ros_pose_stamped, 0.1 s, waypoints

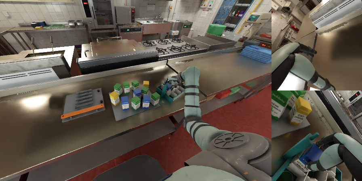R 490 -477 99, 1 -1 -100, 97 24 1, 39, tips 13 18 106, 20 69 107, 2 69 108. L 420 503 335, 0 0 -100, -77 -64 0, 81, tips 13 10 103, 18 -89 104, 3 -90 105. Base. Head -22 41. Camera 108 -31 568, 65 -28 -71, -37 -93 3
right_pose: {position: {x: 0.4903, y: -0.4770, z: 0.0990}, orientation: {x: 0.615, y: 0.788, z: 0.000, w: 0.006}}
right_gripper: {position: 0.0389}
right_thumb: {thumb_x: 0.0128, thumb_y: 0.0179, thumb_z: 0.1061}
right_index: {index_x: 0.0203, index_y: 0.0693, index_z: 0.1074}
right_middle: {middle_x: 0.0017, middle_y: 0.0694, middle_z: 0.1083}
left_pose: {position: {x: 0.4196, y: 0.5033, z: 0.3353}, orientation: {x: -0.906, y: 0.424, z: 0.000, w: 0.001}}
left_gripper: {position: 0.0806}
left_thumb: {thumb_x: 0.0127, thumb_y: 0.0103, thumb_z: 0.1033}
left_index: {index_x: 0.0178, index_y: -0.0890, index_z: 0.1043}
left_middle: {middle_x: 0.0034, middle_y: -0.0895, middle_z: 0.1052}
base: {forward: 0.0000, left: 0.0000, turn_left: 0.000}
head: {pan: -0.384, tilt: 0.716}

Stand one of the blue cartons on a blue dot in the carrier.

right_pose: {position: {x: 0.4903, y: -0.4770, z: 0.0988}, orientation: {x: 0.612, y: 0.791, z: -0.001, w: 0.002}}
right_gripper: {position: 0.0622}
right_thumb: {thumb_x: 0.0095, thumb_y: -0.0002, thumb_z: 0.1036}
right_index: {index_x: 0.0199, index_y: 0.0757, index_z: 0.1064}
right_middle: {middle_x: 0.0022, middle_y: 0.0747, middle_z: 0.1073}
left_pose: {position: {x: 0.4196, y: 0.5037, z: 0.3352}, orientation: {x: -0.903, y: 0.430, z: -0.001, w: 0.000}}
base: {forward: 0.0000, left: 0.0002, turn_left: 0.000}
head: {pan: -0.381, tilt: 0.716}
